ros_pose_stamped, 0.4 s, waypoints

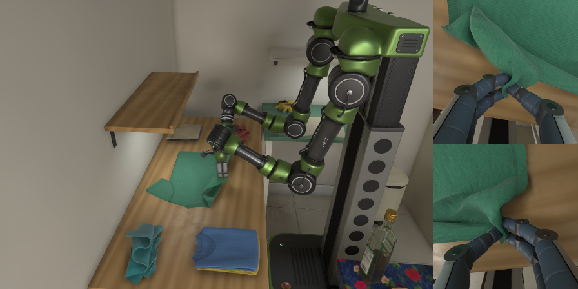R 462 -188 54, -11 10 -99, -19 -98 -7, 0, tips 0 -11 145, 12 4 146, -12 3 147. L 476 69 87, -9 0 -100, 12 -99 -1, 0, tips 0 8 145, 12 -5 147, -12 -4 146. Base. Camera 395 1179 891, 8 -86 -51, -100 -9 -1
right_pose: {position: {x: 0.4624, y: -0.1876, z: 0.0538}, orientation: {x: -0.993, y: 0.094, z: 0.062, w: 0.043}}
right_gripper: {position: 0.0000}
right_thumb: {thumb_x: 0.0000, thumb_y: -0.0111, thumb_z: 0.1449}
right_index: {index_x: 0.0115, index_y: 0.0040, index_z: 0.1463}
right_middle: {middle_x: -0.0115, middle_y: 0.0029, middle_z: 0.1469}
left_pose: {position: {x: 0.4765, y: 0.0692, z: 0.0868}, orientation: {x: -0.997, y: -0.060, z: 0.043, w: 0.001}}
left_gripper: {position: 0.0000}
left_thumb: {thumb_x: 0.0000, thumb_y: 0.0081, thumb_z: 0.1453}
left_index: {index_x: 0.0115, index_y: -0.0045, index_z: 0.1471}
left_middle: {middle_x: -0.0115, middle_y: -0.0044, middle_z: 0.1461}
base: {forward: 0.0000, left: 0.0000, turn_left: 0.000}

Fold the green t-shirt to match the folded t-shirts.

right_pose: {position: {x: 0.4464, y: -0.1866, z: 0.0502}, orientation: {x: -0.997, y: 0.071, z: 0.025, w: 0.021}}
right_thumb: {thumb_x: 0.0000, thumb_y: 0.0126, thumb_z: 0.1321}
right_index: {index_x: 0.0115, index_y: -0.0142, index_z: 0.1366}
right_middle: {middle_x: -0.0115, middle_y: -0.0174, middle_z: 0.1356}
left_pose: {position: {x: 0.4269, y: 0.0689, z: 0.0803}, orientation: {x: -0.990, y: -0.140, z: 0.017, w: 0.001}}
left_thumb: {thumb_x: 0.0000, thumb_y: -0.0161, thumb_z: 0.1314}
left_index: {index_x: 0.0115, index_y: 0.0156, index_z: 0.1365}
left_middle: {middle_x: -0.0115, middle_y: 0.0135, middle_z: 0.1369}
base: {forward: 0.0001, left: 0.0000, turn_left: 0.000}
